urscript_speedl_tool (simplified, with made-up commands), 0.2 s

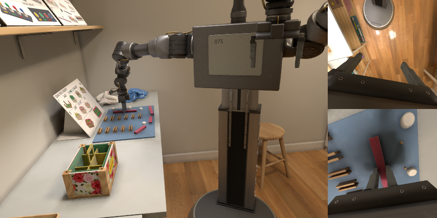R -318 551 1544, 0 100 0, 0 0 100, 20. L 323 137 707, 0 100 0, 91 0 -41, 110. Base. Camera 576, -3 34 94, 100 8 0

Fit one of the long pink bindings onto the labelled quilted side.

right: speedl(in_tool([-0.001, -0.003, -0.012, 0.00, 0.00, 0.00]), a=5)
right: rq_move(255)
left: speedl(in_tool([0.000, 0.000, 0.000, 0.00, 0.00, 0.00]), a=5)
left: rq_move(0)
set_base([0.000, 0.000, 0.00])
